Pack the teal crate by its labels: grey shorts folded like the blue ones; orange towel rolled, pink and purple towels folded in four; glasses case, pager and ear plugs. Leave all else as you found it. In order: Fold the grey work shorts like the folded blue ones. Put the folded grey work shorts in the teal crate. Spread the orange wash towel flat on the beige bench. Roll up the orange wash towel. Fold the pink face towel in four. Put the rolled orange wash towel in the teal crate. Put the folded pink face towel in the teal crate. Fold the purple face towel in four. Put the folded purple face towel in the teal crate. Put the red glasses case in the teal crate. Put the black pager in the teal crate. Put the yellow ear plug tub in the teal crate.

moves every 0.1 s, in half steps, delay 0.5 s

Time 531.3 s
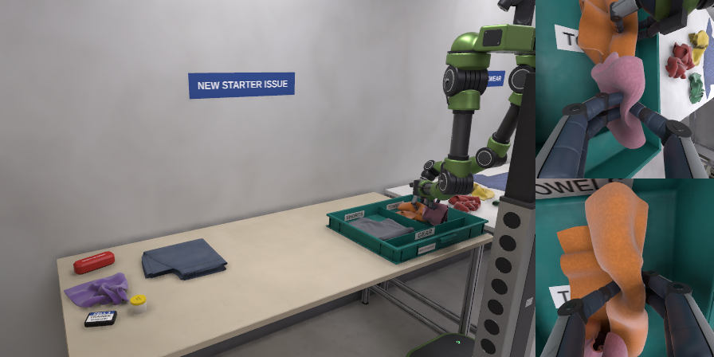C516 R709687766501599510587494550010t500489642i512516647m488516647e760598697 L713666722538577552577443528005t500513644i512490644m488490644e677602608

R512498506511500472500 L512498506
R514498506511502472500 L512498506
R514498504511502472500t500509497 L514498506
R514498504511502474500 L514498504
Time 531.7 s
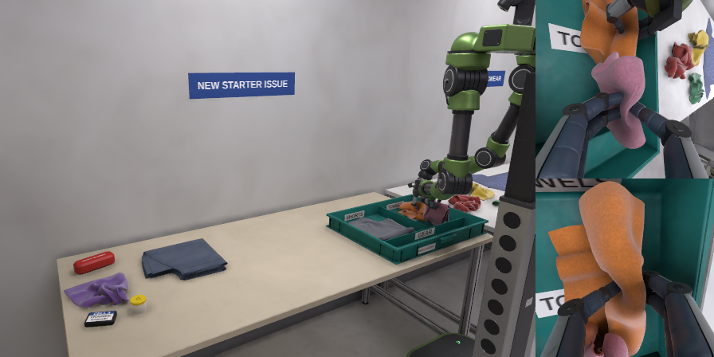C516 R712687767515598515585479548010t500489642i512516647m488516647e759598697 L715667723538577552577443528005t500513644i512490644m488490644e677602609

R512498504511502474500 L512498504
R512498506513502474500 L512498504
R512498506513500474500 L512500506
R512500504511500478500 L510500504
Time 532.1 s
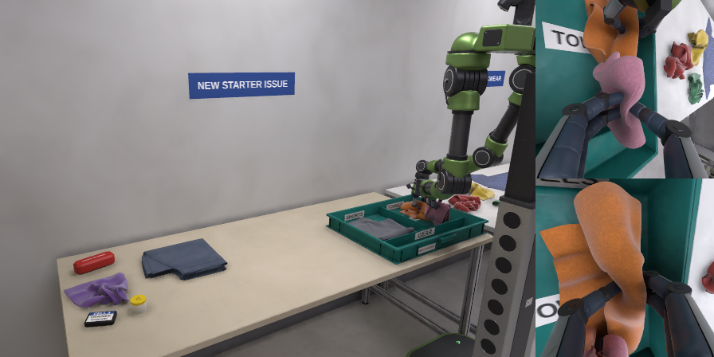C516 R714687769531593521580462546010t500489642i512516647m488516647e756597698 L717666725538577552577443528005t500513644i512490644m488490644e676602611

hold
R504498500502500492500 L504498500
hold
hold
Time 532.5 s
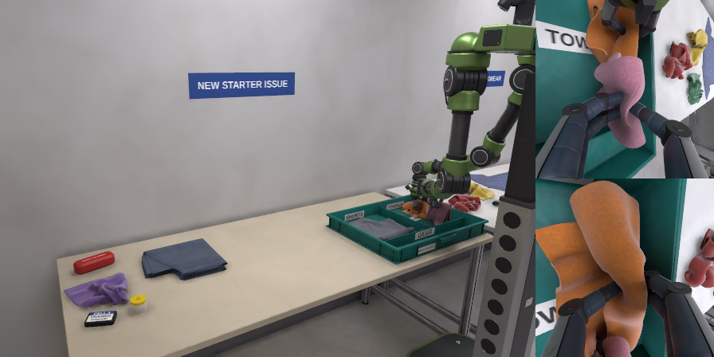C516 R716687770543587526575450543010t500490642i512516647m488516647e754597698 L719666726538577552577443528005t500513644i512490644m488490644e676602612

hold
hold
hold
R496496496498500506500t500507498i500488496
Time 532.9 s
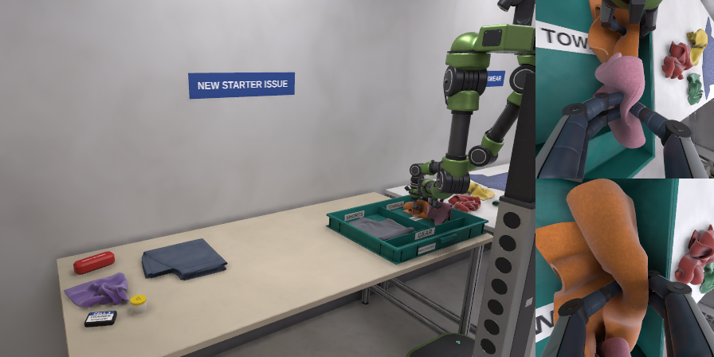C516 R718687770549582529571443541010t500490642i512516647m488517647e751596699 L720667726538577552577443528005t500513644i512490644m488490644e676602612

R490494492494500512500t500506498i500489496m500488496
R488494490491500516500t500502500i500493497m500492497
R486492490489500518500t500495502i500499499m500499499
R480492487489500520500t500484503i500510500m500510500
R474492485487500522500t500491503i500503500m500504500
R473492481487500522500t500485501i500511499m500511499
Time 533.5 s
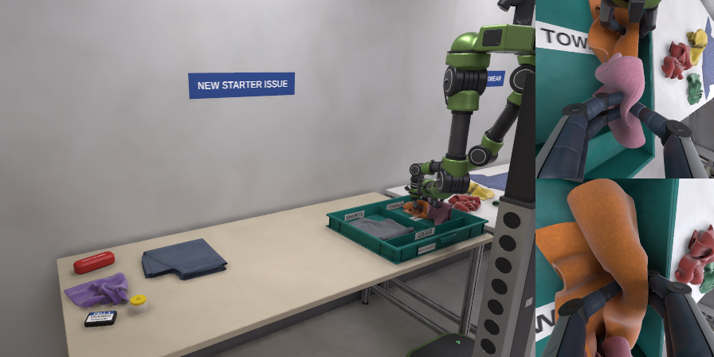C516 R717687770548583528572444542010t500490642i512517647m488516647e751596699 L720666727538577552577443528005t500513644i512490644m488490644e676602613

R471492481487500524500t500495500i500503499m500503499
R473488481485500526500t500490500i500511500m500510500
R475484483483500529500t500497499i500504500m500504500
R478480485483500529500t500492500i500509500m500509500
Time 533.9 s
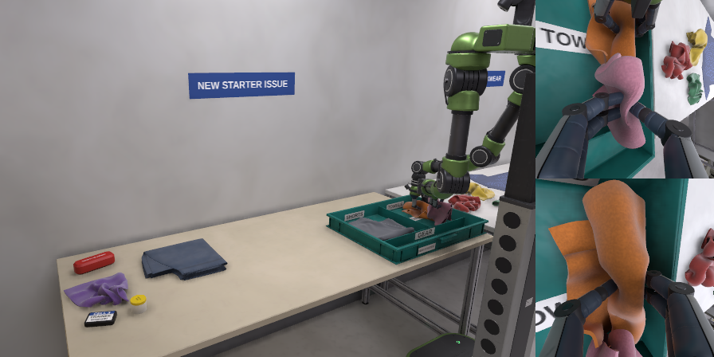C516 R714686768539589523577454545025t500479645i512521647m488521647e753597698 L720666727538577552577443528005t500513644i512490644m488490644e676602613

R480476487483500531500t500497500i500503500m500504500
R486466494485500528500t500492500i500508500m500508500
R492454500487500522500t500496500i500504500m500504500
R496444504489500518500t500492500i500508500m500508500
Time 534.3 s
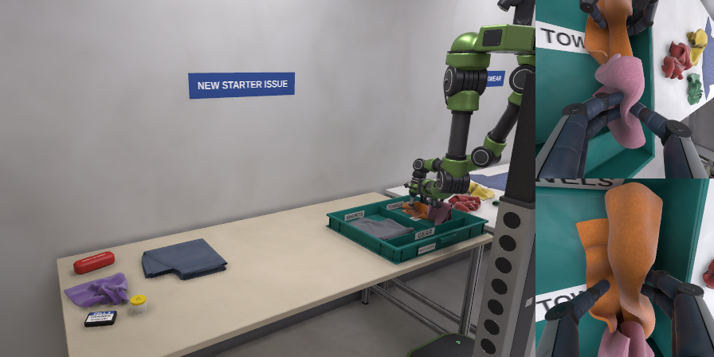C516 R709685766527595516582469548043t500469646i512529646m488529647e755597698 L720666727538577552577443528005t500513644i512490644m488490644e676602613

R500438506489500516500t500497500i500504500m500504500
R502440508494500514500t500494500i500506500m500506500
R504442512500500512500
R505446516504500510500t500495500i500505500m500505500
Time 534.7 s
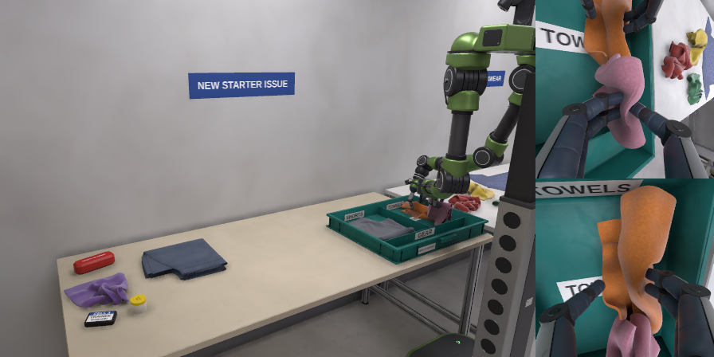C516 R706680764510599506586488550058t500462645i512537646m488537647e757598698 L720666727538577552577443528005t500513644i512490644m488490644e676602613

R507448516506500508500
R506462512
hold
hold
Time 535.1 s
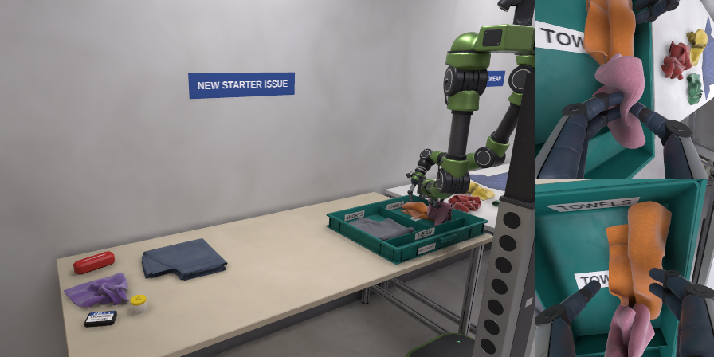C516 R705670765502600503587497550070t500456646i512543646m488543647e759598697 L720666727538577552577443528005t500513644i512490644m488490644e676602613

hold
hold
L492502494498500498500
L484508489496500498500
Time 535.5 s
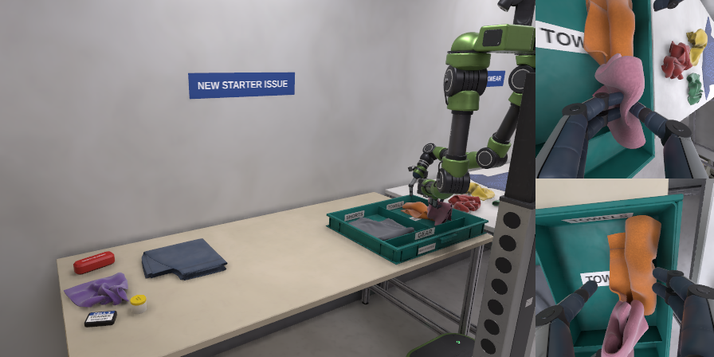C516 R706664768498600505587499550076t500453646i512546646m488546647e760598697 L720666727538577552577443528005t500513644i512490644m488490644e676602613

L476512485494498496500
L474512485494498496500
L474512485494498496500
L474512485494498496500
L474512485494498496500
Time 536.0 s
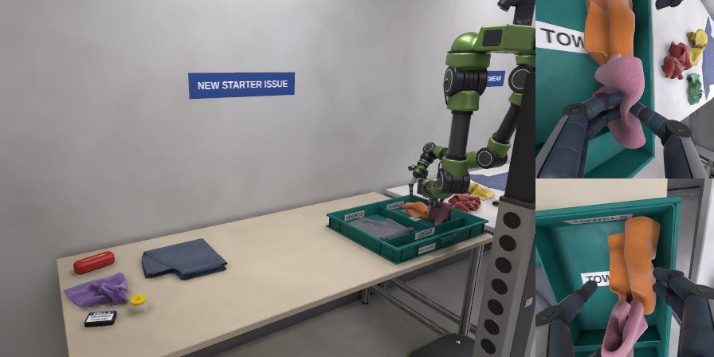C516 R706663768498600505587499550076t500453646i512546646m488546647e760598697 L720667726538577552577443528005t500513644i512490644m488490644e676602613

L474514485492498496500
L476514487492498498500
L478516489490498502500
L480516491488498504500
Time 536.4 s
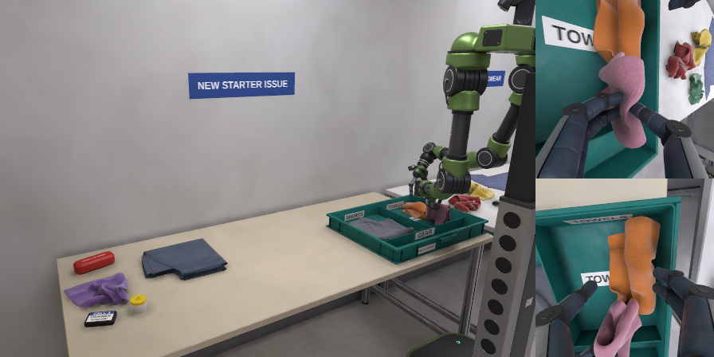C516 R706663768498600505587499550076t500453646i512546646m488546647e760598697 L715669724539578549576442531005t500513644i512490644m488490644e677602612

L480518493488498504500
L482518493488498504500
L482518493486498504500
L482518493486496504500
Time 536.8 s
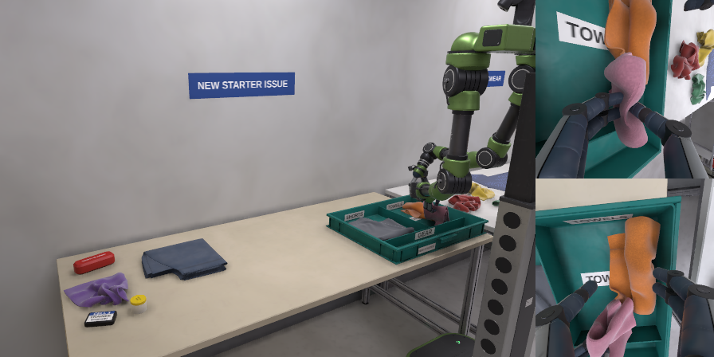C516 R706663768498600505587499550076t500453646i512546646m488546647e760598697 L712671722541579547574442534005t500513644i512490644m488490644e677602611

L480518493486496504500
L480518493488496504500
L482516493488498504500m500511496
L486518496488498506500
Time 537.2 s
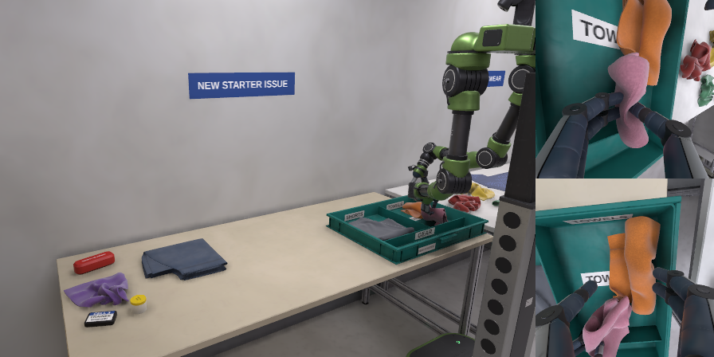C516 R706663768498600505587499550076t500453646i512546646m488546647e760598697 L708674721538583541575446539005t500513644i512490644m488490644e677602613

L490518498486498508500
L492518498486498510500i500512495
L494516498486498512500
L494516500486498512500
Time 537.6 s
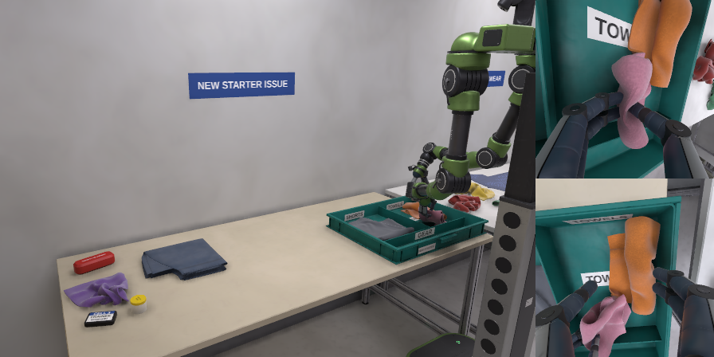C516 R706663768498600505587499550076t500453646i512546646m488546647e760598697 L705678720536586535575451544005t500512644i512490644m488490644e677602614

L496516500486496512500
L496518500486498510500
L496518498486498510500
L494518500486498510500
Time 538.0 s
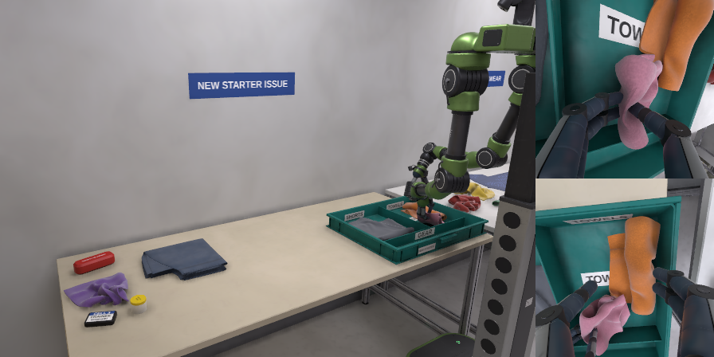C516 R706663768498600505587499550076t500453646i512546646m488546647e760598697 L703681720532590529577457548005t500512644i512490645m488489645e677602617

L494516500486498510500
L496512500490498508500i500513495
hold
hold
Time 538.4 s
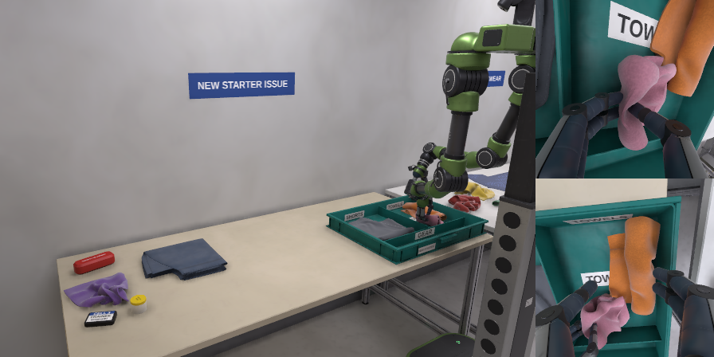C516 R706663768498600505587499550076t500453646i512546646m488546647e760598697 L702684720526594522578466552005t500512643i512490645m488489645e677602620

hold
Lm500512495
Lt500483492
L500498498498500504500
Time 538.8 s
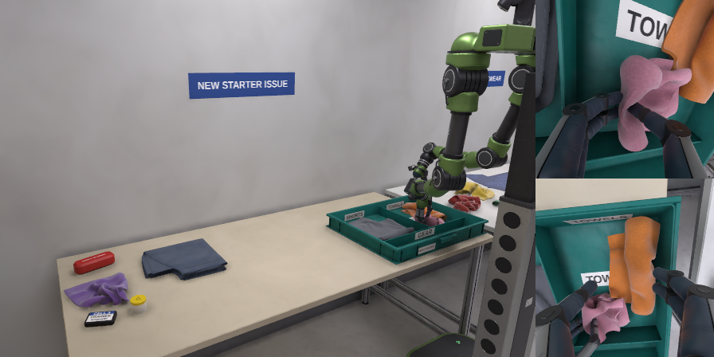C516 R706664768498600505587499550076t500453646i512546646m488546647e760598697 L701686720522596516579473555005t500512643i512490645m488489645e677602622

L500496498492500512500
L502496498487500520500t500485493i500512495m500511495
L502494500483500523500t500492497i500506498m500505498
L502494498483502525500t500503501i500497500m500497501
L500494500483502525500t500507502i500494501m500495501
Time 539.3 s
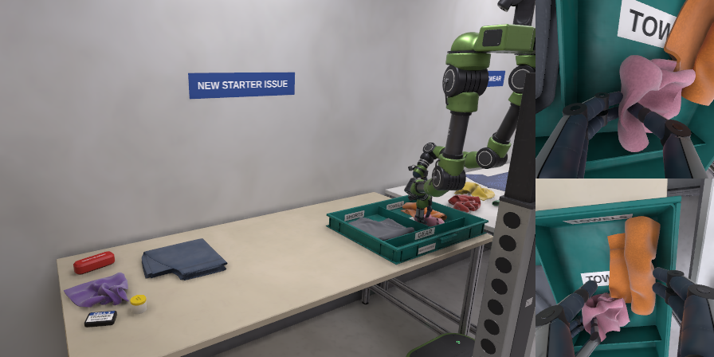C516 R706663768498600505587499550076t500453646i512546646m488546647e760598697 L701687720521597515579475555005t500511643i512490645m488489645e677602623

L500494500483502525500t500511502i500491500m500492501
L502494500481500525500t500510501i500492500m500492500
L500494498481500527500t500509501i500492500m500492500
L496492496481502527500t500507500i500493500m500492500
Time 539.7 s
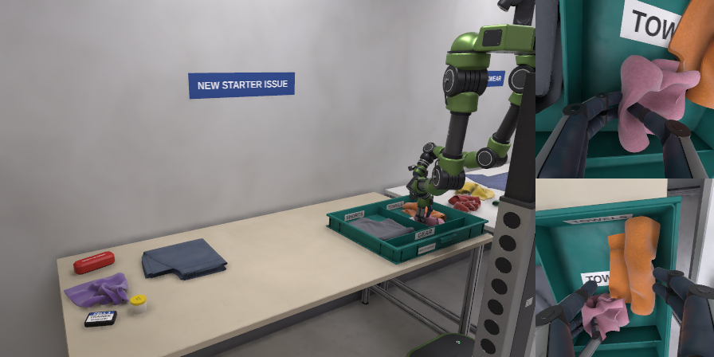C516 R706663768498600505587499550076t500453646i512546646m488546647e760598697 L701687720513599509581484556006t500511643i512489646m488488645e677602624

L492490494481502527500t500506500i500493500m500493500
L490490494481502527500t500509500i500490500m500490500
L488490492483502525500t500506500i500493500m500493500
L484490489485502522500t500506500i500493500m500493500
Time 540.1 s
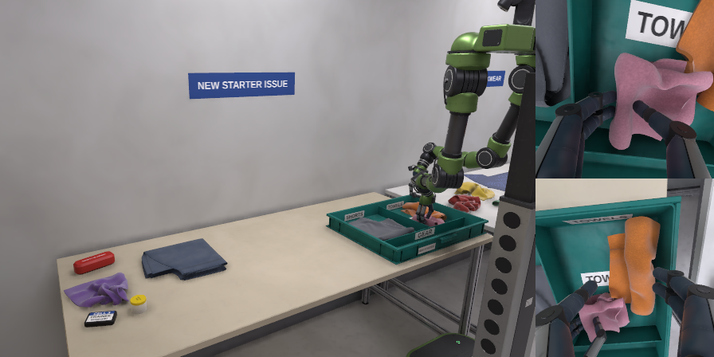C516 R706663768498600505587499550076t500453646i512546646m488546647e760598697 L700686720497600498583504556026t500523645i512479646m488479647e679601630

L478492485487500520500t500505500i500494500m500495500
R500498498 L477492483489500518500i500496500m500496500
L475494483489500518500t500504500i500496500m500496500
L475494483489500516500
